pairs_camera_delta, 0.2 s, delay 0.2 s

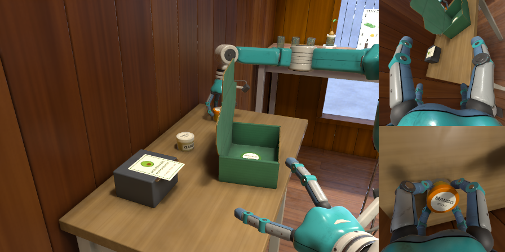R 111 -45 1177, -8 96 25, -96 -1 -29, 48, tips 0 -33 122, 31 0 123, 0 29 123, -30 0 123. L 143 127 469, -26 -11 96, 96 4 27, 126, tips 0 73 123, 73 0 123, 0 -73 123, -73 0 123. Base. Camera 486, -2 -91 -42

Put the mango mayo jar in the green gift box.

R: position x=+4 y=-19 z=-13 rotation rx=+0.0 ry=+0.0 rz=+0.1 grip=-15 thumb thumb_x=+0 thumb_y=+16 thumb_z=-5 index index_x=-25 index_y=+0 index_z=-10 middle middle_x=+0 middle_y=-23 middle_z=-10 ring ring_x=+24 ring_y=+0 ring_z=-10 | L: position x=+0 y=+0 z=+0 | base forward=+0 left=+0 turn_left=+0.0
